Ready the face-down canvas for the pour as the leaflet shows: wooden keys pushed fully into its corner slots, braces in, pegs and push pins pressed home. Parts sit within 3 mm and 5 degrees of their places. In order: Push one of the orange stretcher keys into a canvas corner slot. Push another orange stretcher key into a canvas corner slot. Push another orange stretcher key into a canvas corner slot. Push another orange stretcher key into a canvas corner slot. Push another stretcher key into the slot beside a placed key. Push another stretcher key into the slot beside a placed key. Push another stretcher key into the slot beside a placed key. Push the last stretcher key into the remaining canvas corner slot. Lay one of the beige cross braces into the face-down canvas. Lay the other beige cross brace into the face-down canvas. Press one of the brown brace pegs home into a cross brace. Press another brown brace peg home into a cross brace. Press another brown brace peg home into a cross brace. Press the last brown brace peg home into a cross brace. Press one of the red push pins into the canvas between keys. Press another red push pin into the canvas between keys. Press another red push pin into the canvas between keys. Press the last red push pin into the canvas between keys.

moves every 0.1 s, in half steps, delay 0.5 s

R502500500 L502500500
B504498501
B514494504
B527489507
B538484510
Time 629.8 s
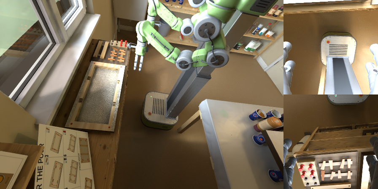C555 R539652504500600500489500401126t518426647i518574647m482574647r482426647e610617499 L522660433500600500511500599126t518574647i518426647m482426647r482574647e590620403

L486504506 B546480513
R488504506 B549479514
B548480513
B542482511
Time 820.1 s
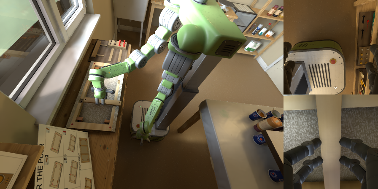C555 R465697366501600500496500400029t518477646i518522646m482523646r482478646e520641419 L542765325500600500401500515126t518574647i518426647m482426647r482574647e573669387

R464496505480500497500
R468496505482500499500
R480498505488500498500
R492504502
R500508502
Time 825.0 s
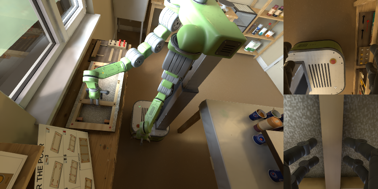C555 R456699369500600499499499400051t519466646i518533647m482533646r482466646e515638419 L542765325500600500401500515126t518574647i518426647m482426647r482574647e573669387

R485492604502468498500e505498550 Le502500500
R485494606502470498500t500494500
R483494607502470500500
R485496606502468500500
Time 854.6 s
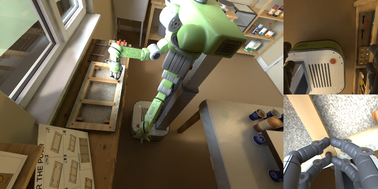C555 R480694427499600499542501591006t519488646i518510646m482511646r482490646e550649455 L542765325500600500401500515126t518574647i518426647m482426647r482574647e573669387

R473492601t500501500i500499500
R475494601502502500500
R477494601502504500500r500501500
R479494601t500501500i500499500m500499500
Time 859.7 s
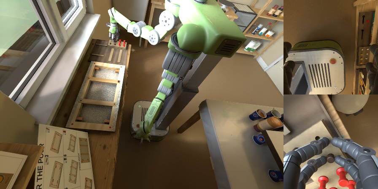C555 R461700552500600500553500585000t519493647i518507647m482514647r482484647e519635501 L542765325500600500401500515126t518574647i518426647m482426647r482574647e573669387

Rt500500499i500499499
Rt500501499
R502496498
R502488498
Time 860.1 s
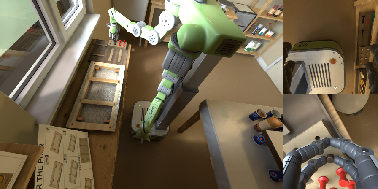C555 R462700552500600500553500585000t519494645i518505645m482512646r482486646e519635501 L542765325500600500401500515126t518574647i518426647m482426647r482574647e573669387

R502476498t500502500
R502454498
R502436494i500497499
R501434478
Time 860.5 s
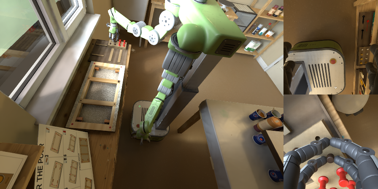C555 R462700552500600500553500585000t519492645i518506645m482513647r482486646e519635501 L542765325500600500401500515126t518574647i518426647m482426647r482574647e573669387

R501446458500502500500
R502470430
R503490404500504498500
R505500392498504498500
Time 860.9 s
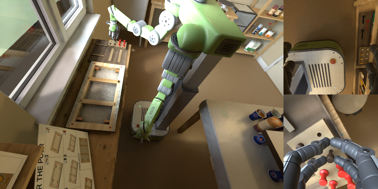C555 R462689551500600500553500585000t519493646i518506645m482513647r482486646e520631500 L542765325500600500401500515126t518574647i518426647m482426647r482574647e573669387

R505502390498504500500
R507504390498504498500
R509504390498504498500
R509504390498504498500
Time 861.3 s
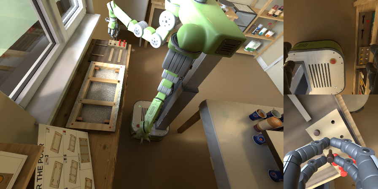C555 R462684537499600501555500584000t519493646i518506645m482512647r482486646e523633491 L542765325500600500401500515126t518574647i518426647m482426647r482574647e573669387

R509504392498506498500
R509504390
R511504392500504500500
R511504390498504500500
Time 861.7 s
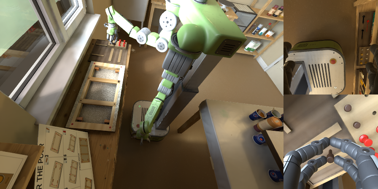C555 R463684514499600501557500582000t519493646i518506645m482512647r482486646e530637479 L542765325500600500401500515126t518574647i518426647m482426647r482574647e573669387

R513504392498504498500
R513504394498504498500
R513504392498504500500
R515504392498504500500
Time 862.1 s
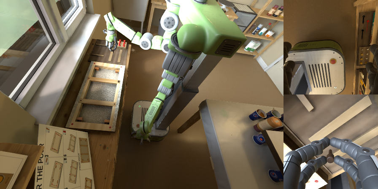C555 R465685487499600501561500580000t519493646i518506645m482512647r482486646e537641469 L542765325500600500401500515126t518574647i518426647m482426647r482574647e573669387

R517504393498504500500
R517502393498504500500
R517502395498506500500
R517502395
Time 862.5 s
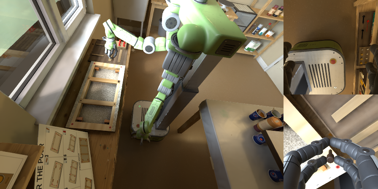C555 R467686463500600501563500578000t519493646i518506645m482512647r482486646e541643462 L542765325500600500401500515126t518574647i518426647m482426647r482574647e573669387

R517504393498504498500
R519502393498504498500
R521504395498504500500
R521504395498504500500
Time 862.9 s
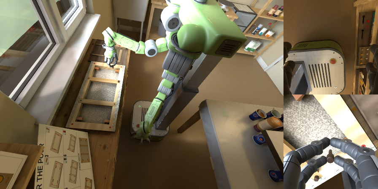C555 R470687443499600501565500576000t519493646i518506645m482512647r482486646e543645457 L542765325500600500401500515126t518574647i518426647m482426647r482574647e573669387

R521502395498504500500
R521502395498504500500
R521502395498504500500
R523502395498504500500
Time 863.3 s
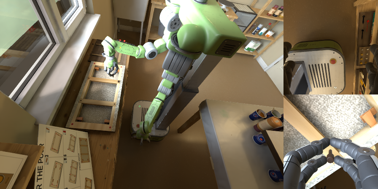C555 R475688417500600501568499573000t519493646i518506645m482512647r482486646e541647450 L542765325500600500401500515126t518574647i518426647m482426647r482574647e573669387

R525502397498504502500
R523502401498504502500
R521504409498504500500
R516514437
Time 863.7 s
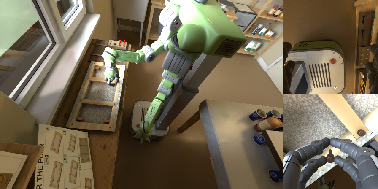C555 R479689393501600501570499571000t519493646i518506645m482512647r482486646e537647440 L542765325500600500401500515126t518574647i518426647m482426647r482574647e573669387

R509522468496502500500
R504516490
R502504500
hold
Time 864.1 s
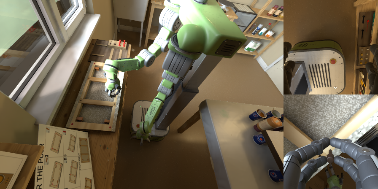C555 R483689374500600501572499569000t519493646i518506645m482512647r482486646e534646428 L542765325500600500401500515126t518574647i518426647m482426647r482574647e573669387

hold
hold
hold
R500498504
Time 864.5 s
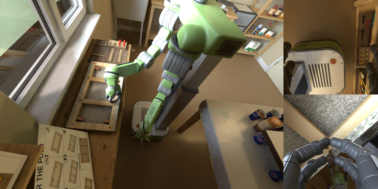C555 R485693370500600500573500569000t519493646i518506645m482513647r482486646e534648426 L542765325500600500401500515126t518574647i518426647m482426647r482574647e573669387

R500498506
hold
hold
hold
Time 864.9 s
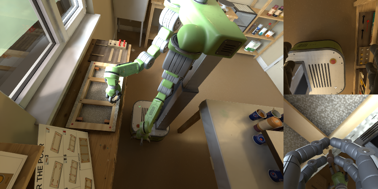C555 R485693370500600500573500569000t519493646i518506645m482513647r482486646e534648426 L542765325500600500401500515126t518574647i518426647m482426647r482574647e573669387

R498500498
R496502496502500502500
R494502496
R496504496
R498506498
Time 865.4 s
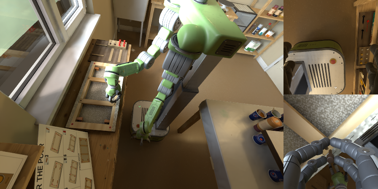C555 R484693370500600500573500569000t519493646i518506645m482513647r482486646e534648426 L542765325500600500401500515126t518574647i518426647m482426647r482574647e573669387

R500508500
R502508502
R502508502
R502508502
